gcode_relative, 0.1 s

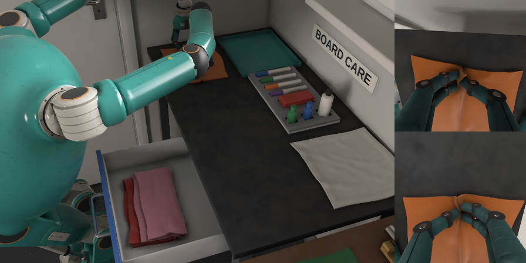R 609 12 820, -3 1 -100, -95 32 3, 1, tips 0 -9 143, 12 9 145, -12 9 145. L 671 193 818, -3 0 -100, 95 -33 -2, 0, tips 0 8 143, 12 -9 145, -12 -8 145. Base. Camera -94 -935 1622, 43 59 -68, 80 -60 -1

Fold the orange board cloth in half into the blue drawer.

T1 G91 G1 X-1.1 Y-0.5 Z0.9 A0.1 B-0.7 C0.0 S21.2
T1 M100 (thumb) 0.0 -4.5 0.0
T1 M100 (index) 0.0 3.7 0.1
T1 M100 (middle) 0.0 4.8 0.1
